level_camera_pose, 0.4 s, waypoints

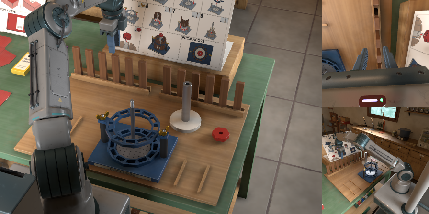R -150 994 1451, 0 100 -1, 32 0 95, 34. Base. Camera 1186, 0 66 75, 100 -1 0
R462749613500600499532500595034 B500500500

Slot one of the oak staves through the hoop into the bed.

R463752615500600500533500594034
